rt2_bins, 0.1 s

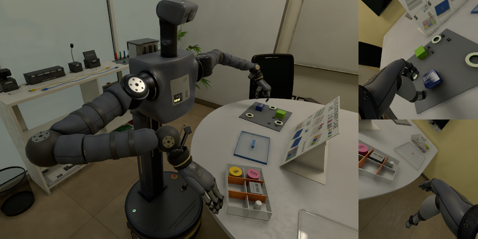R 440 -280 175, 0 0 -100, 97 26 0, 96, tips 15 -12 123, 21 106 124, 4 106 125, -13 107 122, -28 104 102. L 251 759 80, 0 0 -100, -100 -2 0, 35, tips 15 -13 124, 15 -81 126, 6 -44 74, -10 -40 66, -21 -39 59. Base. Camera 653 -647 705, -55 66 -52, 76 65 2

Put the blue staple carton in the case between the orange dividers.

0 128 128 128 128 128 128 0 128 128 128 128 128 128 128 128 128 128 128 128 128 128 128 129 125 128 128 128 128 163 128 128 128 128 128 128 128 128 128 128 128 128 128 128 128 128 128 128
